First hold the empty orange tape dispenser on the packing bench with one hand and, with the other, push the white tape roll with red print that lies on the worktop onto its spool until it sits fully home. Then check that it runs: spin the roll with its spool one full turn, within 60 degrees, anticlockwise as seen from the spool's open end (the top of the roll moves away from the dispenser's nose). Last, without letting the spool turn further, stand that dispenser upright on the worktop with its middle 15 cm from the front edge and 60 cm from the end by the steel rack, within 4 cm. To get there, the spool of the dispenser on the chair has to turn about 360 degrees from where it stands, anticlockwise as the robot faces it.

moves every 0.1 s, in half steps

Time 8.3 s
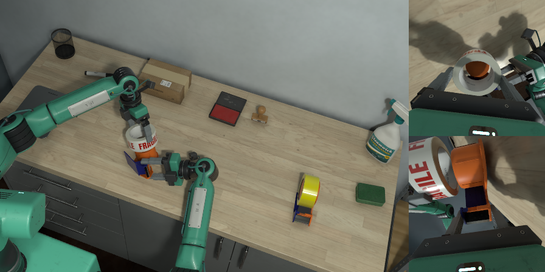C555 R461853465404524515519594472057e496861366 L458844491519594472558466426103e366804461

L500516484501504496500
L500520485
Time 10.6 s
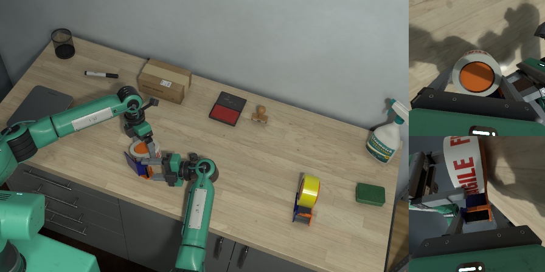C555 R461854464404523515518594471057e496861366 L461859485521593471555464425103e366812458

L494490500e505500497
L492484500
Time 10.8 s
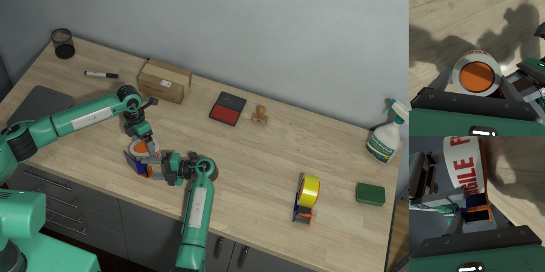C555 R461853465404523515518594471057e496861366 L461859486521594472556465425103e366813458

L495484496
hold
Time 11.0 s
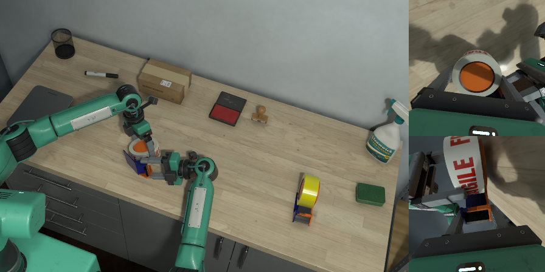C555 R460852465404523515518594472057e496861366 L460858486521594473556466424103e366813458

L497492497
hold
L496494499498498501500
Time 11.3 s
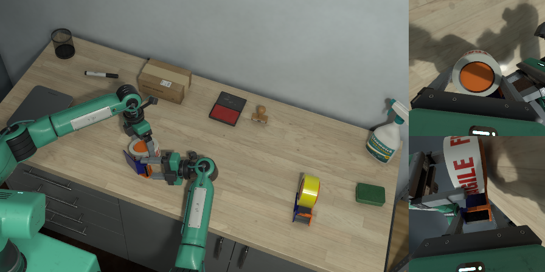C555 R460852465404522515518594472057e496861366 L460858486521594473556466424103e366813458

R501502498 L496494499494484507500
R499498498 L497494497490462514500
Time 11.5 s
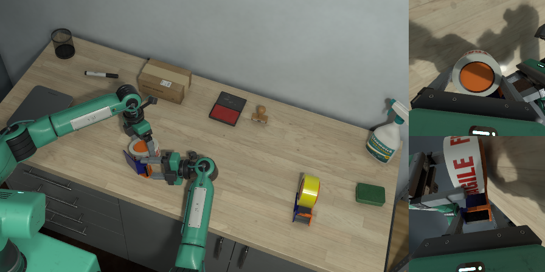C555 R460852465404523515518594472057e496861366 L460858486521594473560466428103e366813458

R499498498 L497494497483432522500
R498498499 L497494497479408529500
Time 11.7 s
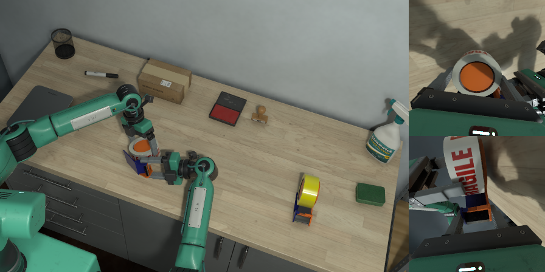C555 R460852465404523515518594472057e496861366 L460858486521594473578467446103e366813458

L497496497476396533500
L497496497476394533500
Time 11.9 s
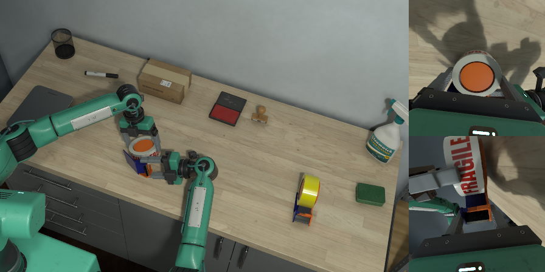C555 R460852465404523515518594472057e496861367 L460858486520594473595475482103e366813458

L497496495476394533500e516506494
L497496495476394533500
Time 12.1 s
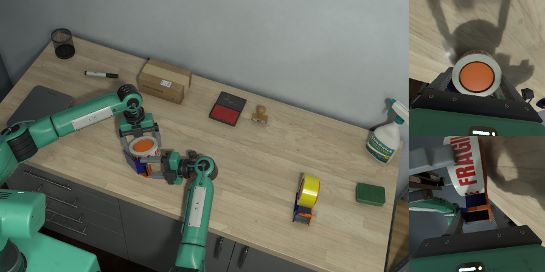C555 R460852465404523515519594472057e496861367 L460858486519595473597487522103e367813458

L499496496476392533500
L499496498476394533500
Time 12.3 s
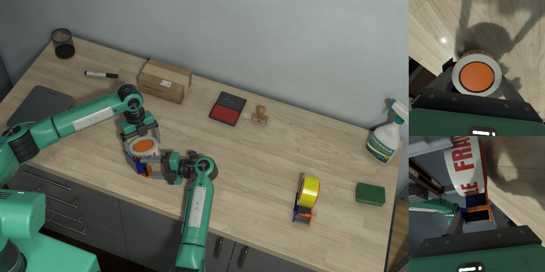C555 R460852465404524515519594472057e496861367 L460858486518595473581502559103e368814457

L497496497476394533500
R499498498 L497496495478394533500e515508492
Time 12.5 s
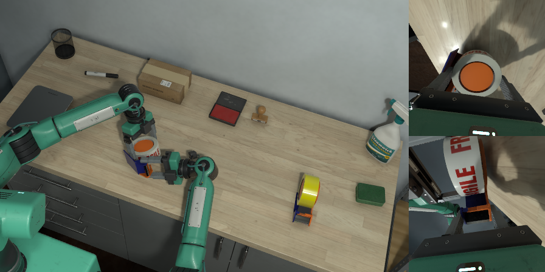C555 R460852465404524515519594472057e496861367 L460858486517594472550516585103e368814457

L497494495478394533500
L499496496478392533500
